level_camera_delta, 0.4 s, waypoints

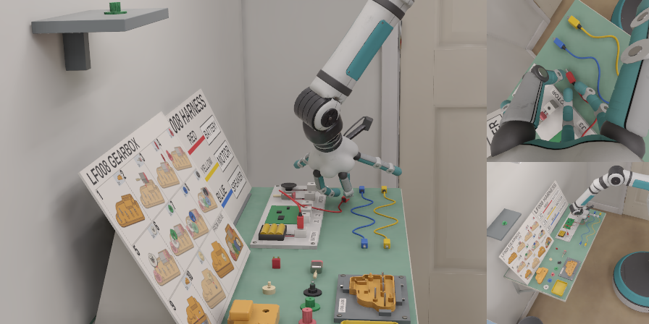R 198 479 1682, 26 78 57, -32 63 -71, 24, tips 0 -20 147, 113 -36 129, 12 16 147, -11 16 147, -111 -36 131. Camera 521, -1 24 97, 100 4 0

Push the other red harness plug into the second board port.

R500518501500500500500t500500500i501500500m501501500r500500500l498499498
